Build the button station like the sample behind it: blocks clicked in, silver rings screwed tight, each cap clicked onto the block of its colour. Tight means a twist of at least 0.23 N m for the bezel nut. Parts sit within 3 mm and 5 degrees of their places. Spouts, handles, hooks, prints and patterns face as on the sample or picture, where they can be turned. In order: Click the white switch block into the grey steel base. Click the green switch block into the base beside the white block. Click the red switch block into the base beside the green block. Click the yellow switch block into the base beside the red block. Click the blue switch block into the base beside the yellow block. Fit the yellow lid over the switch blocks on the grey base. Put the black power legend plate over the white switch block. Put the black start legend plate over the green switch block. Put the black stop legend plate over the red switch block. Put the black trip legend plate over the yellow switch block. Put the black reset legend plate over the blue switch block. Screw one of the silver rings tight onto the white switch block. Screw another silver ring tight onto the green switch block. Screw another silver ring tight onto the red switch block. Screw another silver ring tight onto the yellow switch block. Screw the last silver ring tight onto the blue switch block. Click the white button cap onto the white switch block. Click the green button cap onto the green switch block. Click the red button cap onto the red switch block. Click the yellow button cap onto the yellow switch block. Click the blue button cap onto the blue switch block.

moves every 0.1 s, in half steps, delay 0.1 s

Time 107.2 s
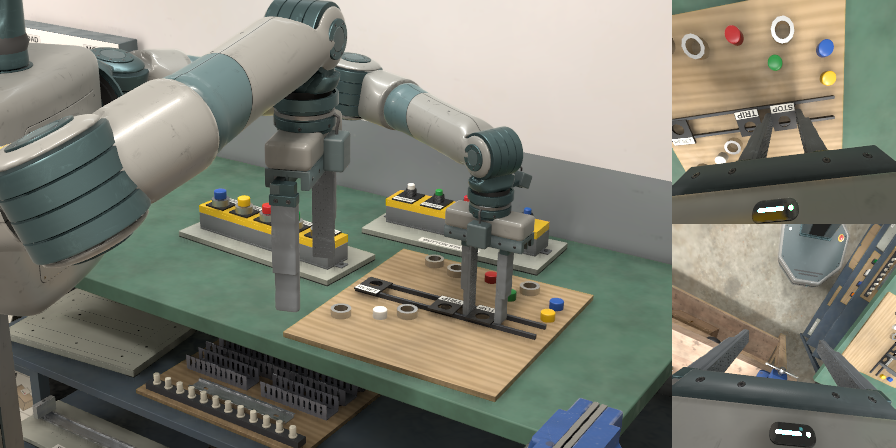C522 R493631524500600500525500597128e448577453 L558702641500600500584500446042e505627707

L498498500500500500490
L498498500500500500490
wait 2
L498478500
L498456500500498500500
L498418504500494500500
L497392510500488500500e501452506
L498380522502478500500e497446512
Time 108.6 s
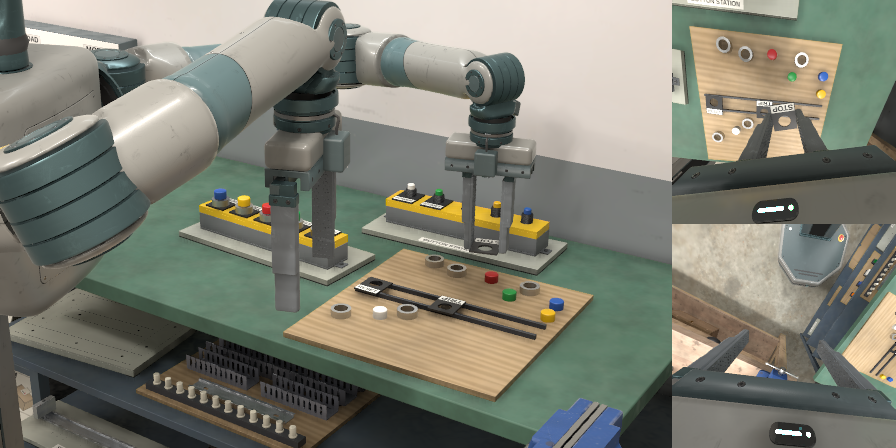C522 R493631524500600500525500597128e448578453 L558675649500600500596500472042e502615712

L498492548500448500500
L498496548500448500500
L500498548500448500500
L500498548500450500500
L498498548500450500500
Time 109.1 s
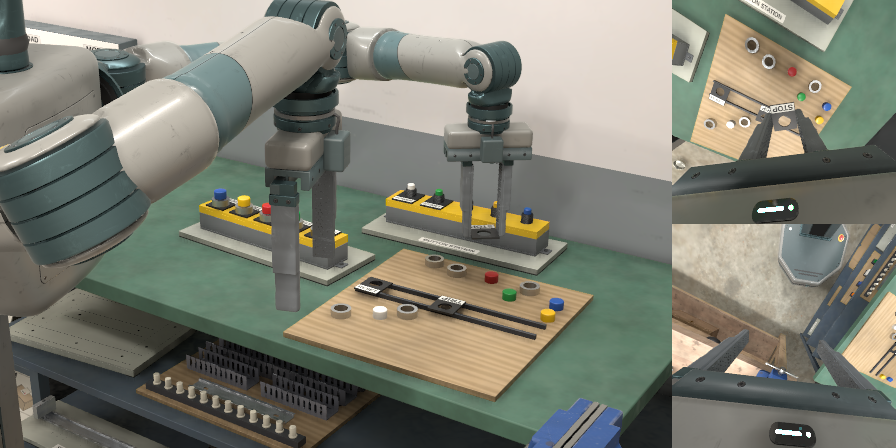C522 R493631524500600500525500597128e448578453 L559674660500600500599500513042e497615719

L498498548502450500500
L498498548502448500500e484492519
L498498548502448500500e482492518
L498498548500448500500
L498498548500450500500
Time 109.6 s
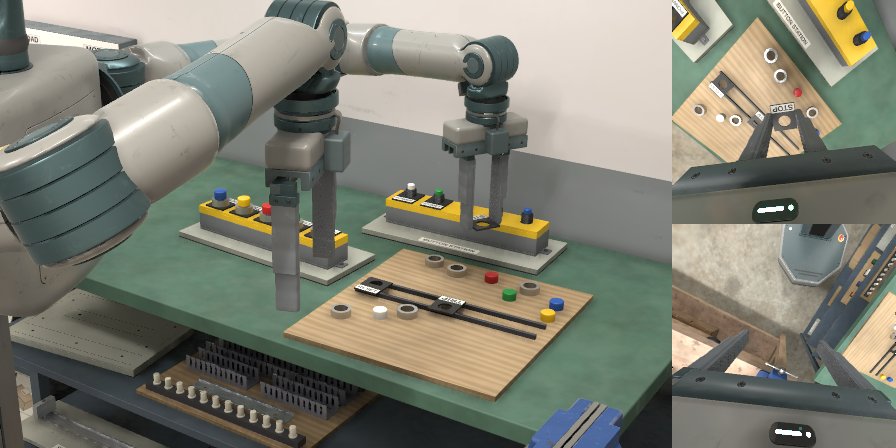C522 R493631524500600500525500597128e448578453 L559674669500600500589500545042e494614723

L498498548500450500500
L500498548500450500500
L500496548500448500500
L498496546500448500500
L498496546500448498500
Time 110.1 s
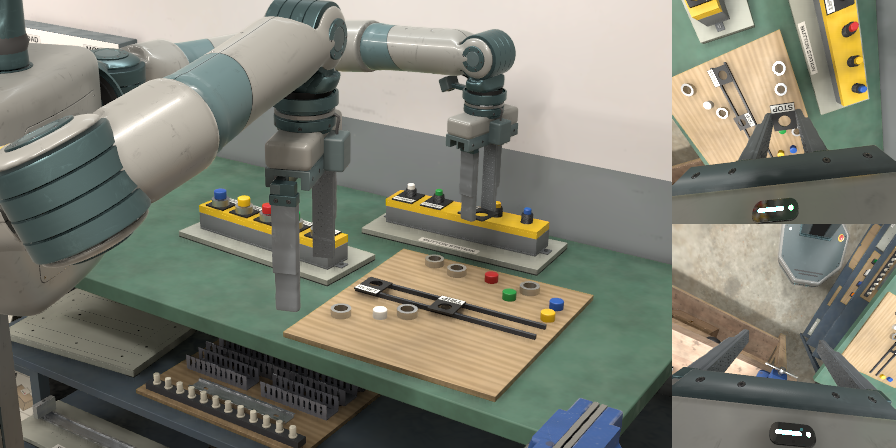C522 R493631524500600500525500597128e448578453 L559674680499600500564501577042e488614728

L498498548502450498500
L498498548502450500500
L498498548500450500500
L498498546500448500500
L498498546500448500500
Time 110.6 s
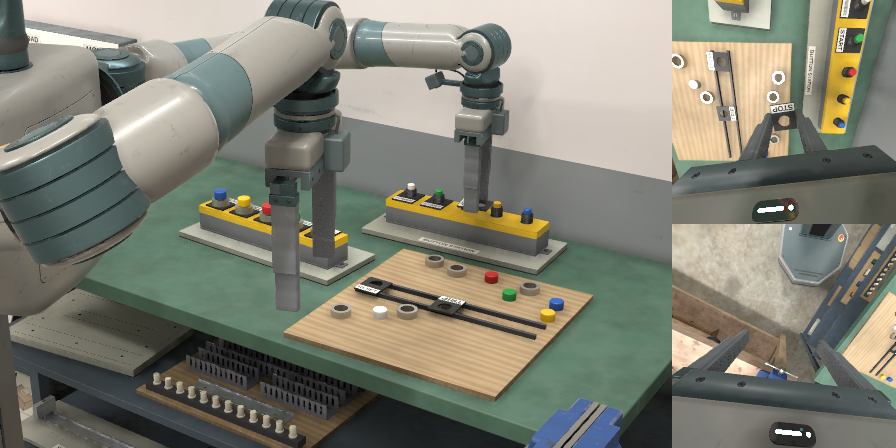C522 R493631524500600500525500597128e448578453 L559674691500600500532500595042e484614731

L498496546500450500500
L498496548500450500500
L498496548500450500500e487496511
L500496548502448500500e487494509
L500496546502448498500
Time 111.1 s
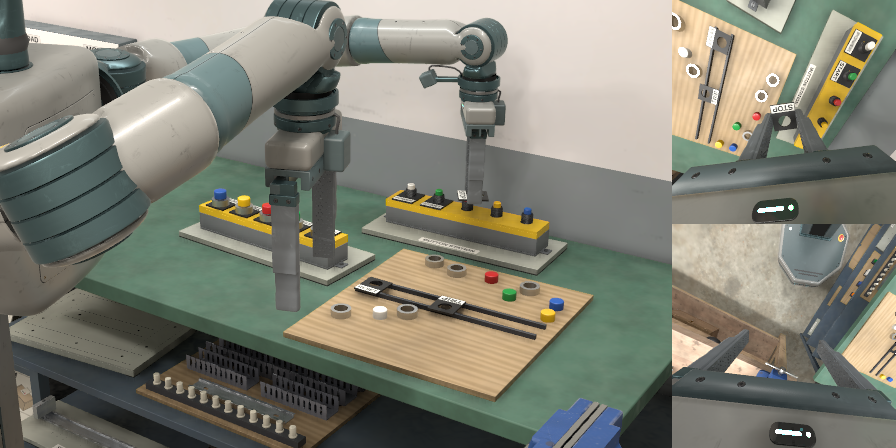C522 R493631524500600500525500597128e448578453 L559674700499600500499500600042e481614734

L500496548502448498500
L498498548500450500500
L498498548500450500500
L498498548500450500500
L498498546500450500500
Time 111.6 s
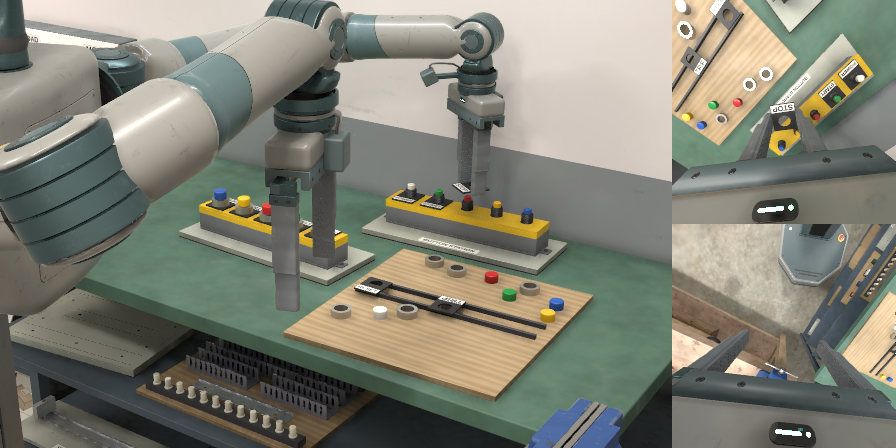C522 R493631524500600500525500597128e448578453 L559674710500600500463500593042e479614736

L498498546500448498500
L498498546500448498500
L498502548502448498500
L498508548502450500500
L498522546500452500500
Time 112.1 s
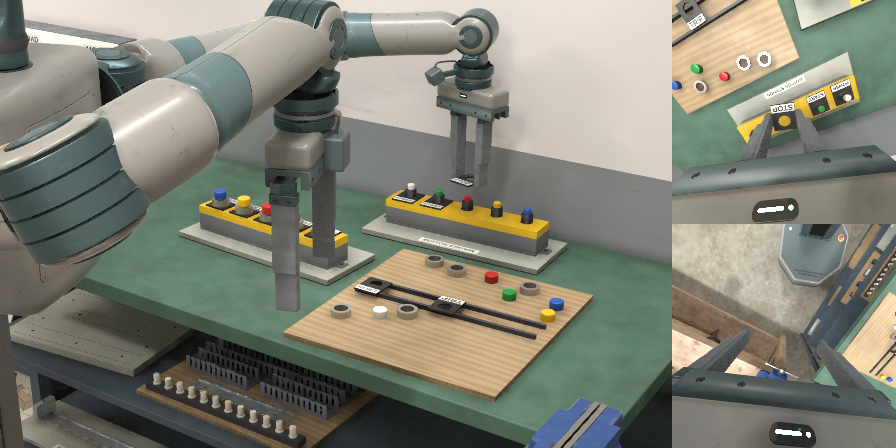C522 R493631524500600500525500597128e448578453 L559675721500600500429500570042e476614738

L498534540500456500500
L497542530500468500500
L499542516
L497530506
hold
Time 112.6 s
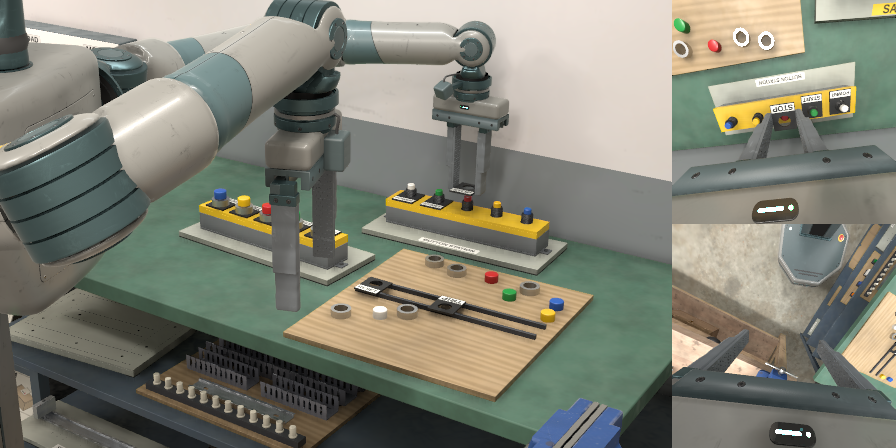C522 R493631524500600500525500597128e448578453 L559683727500600500416500554042e475616738

hold
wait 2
L496496500500498500500
L496498500
L496508500e502496498
L496520498
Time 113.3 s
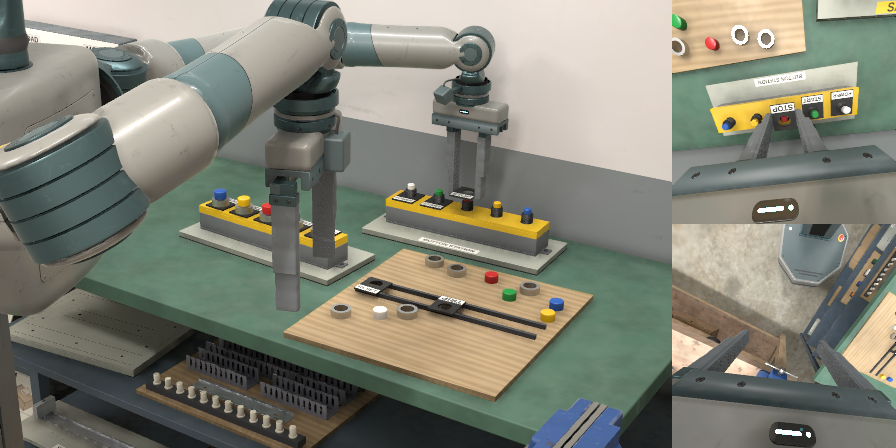C522 R493631524500600500525500597128e448578453 L559684727500600500416500554042e475617739

L498528498
L498528498
L498528498
L498524500
hold
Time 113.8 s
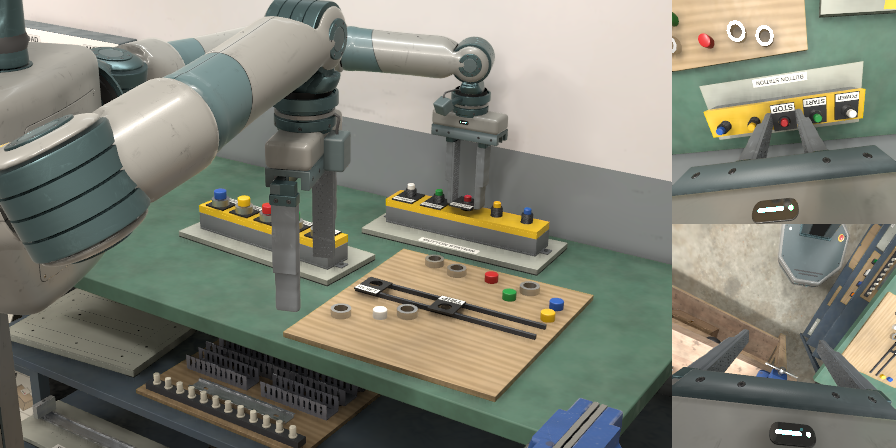C522 R493631524500600500525500597128e448577453 L559689727500600500415500553042e475617738

L496506500
L496500498
hold
hold
L496500498500500500510
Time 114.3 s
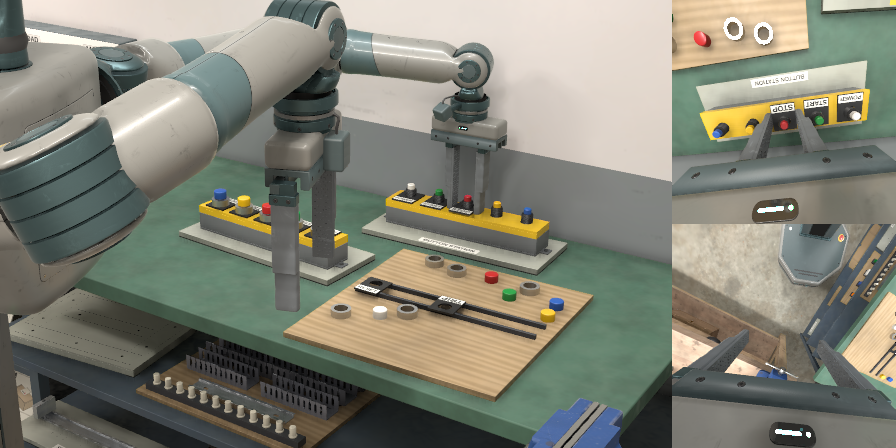C522 R493631524500600500525500597128e448577453 L559691727500600500415500553042e475618738

L496500498500500500505
L498500498
hold
L498490498
L498472498
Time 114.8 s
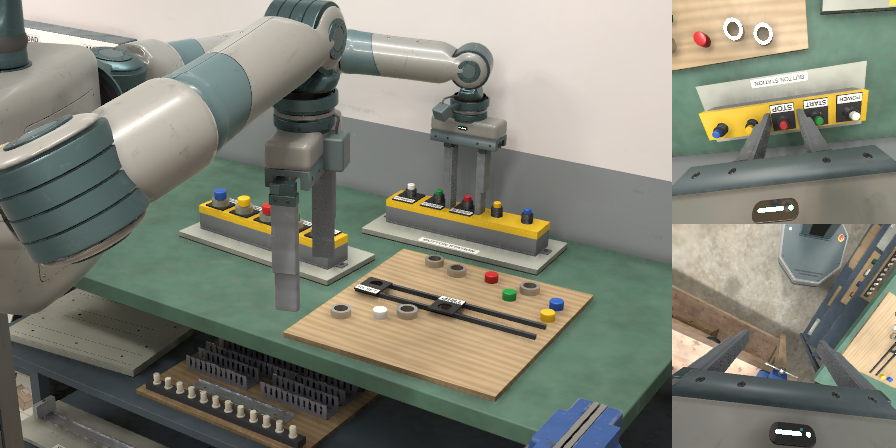C522 R493631524500600500525500597128e448577453 L559691727500600500415500553047e475618738

L497444488
L493416471
L485410440
L479424406
L475450377500498500506
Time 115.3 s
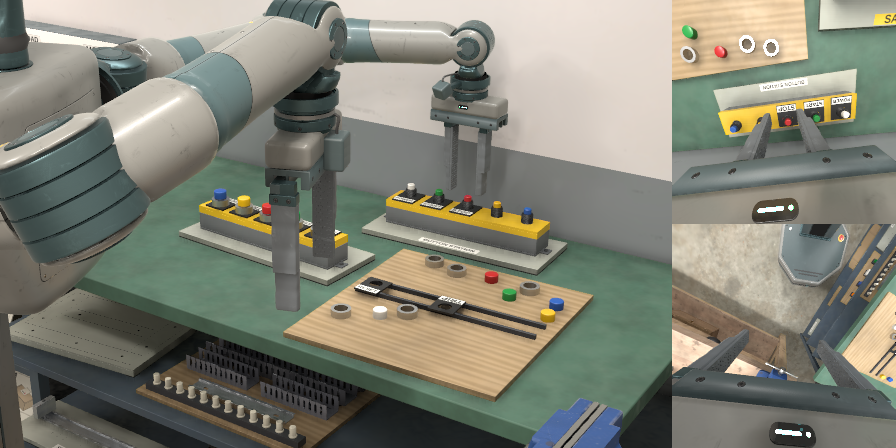C522 R493631524500600500525500597128e448577453 L558679721500600500415500553047e474615739

L473470363e526494484
L469484357e532494479
L469490355
L468494352498498502500
L467498354
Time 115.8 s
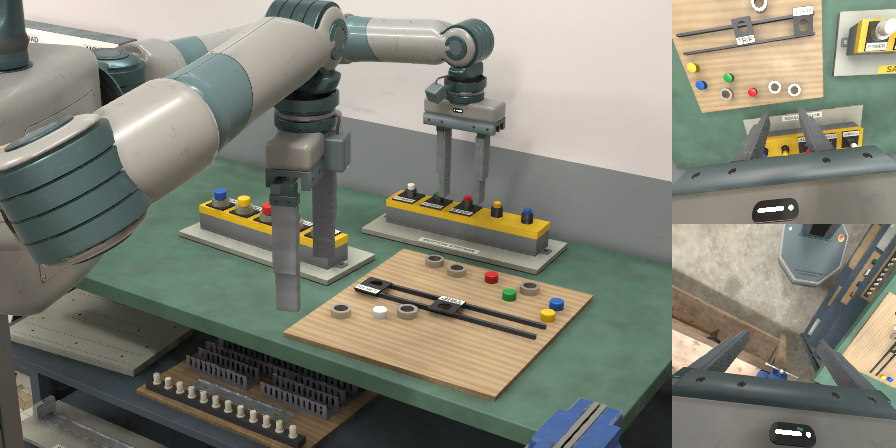C522 R493631524500600500525500597128e448578453 L552674690500600500415500552053e480614735

L469506355
L469516357500498500500
L471532361e562512443
L472552369e558520443
L476574389e549530448
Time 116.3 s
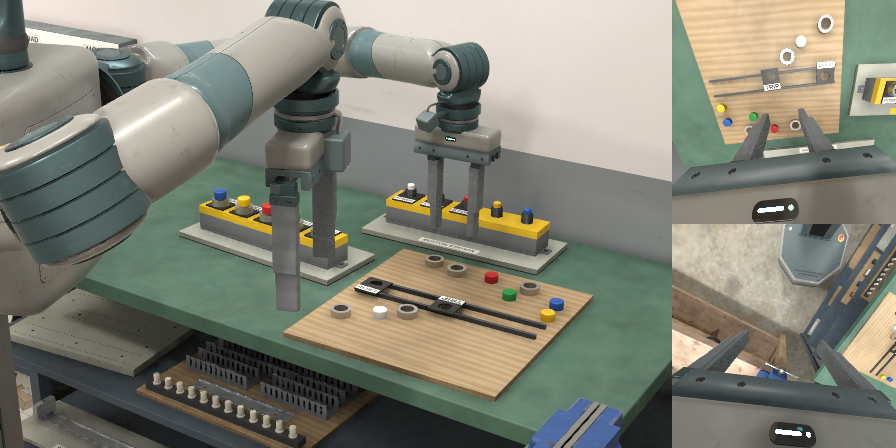C522 R493631524500600500525500597128e448578453 L547677664500600501414500551053e489616727

L480594418e536538459
L487594449498498500500
L492580473
L495550489
L496526496
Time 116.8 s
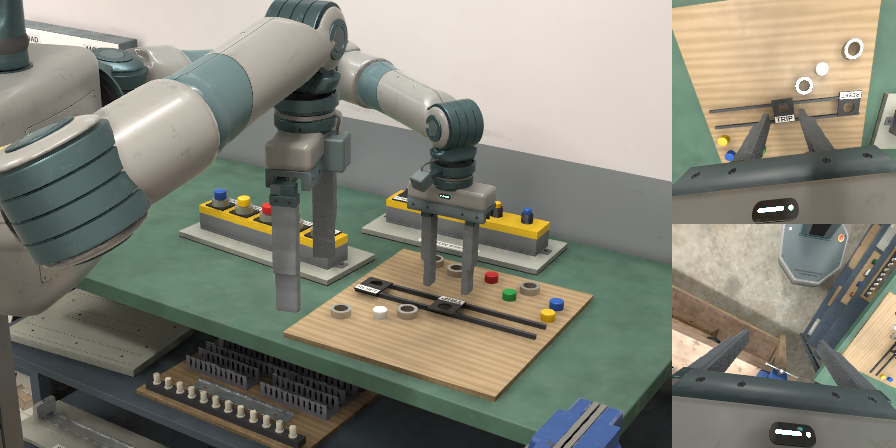C522 R493631524500600500525500597128e448578453 L544695650500600500414500550053e496622720

hold
hold
hold
L500508500
L500520500
L498526500
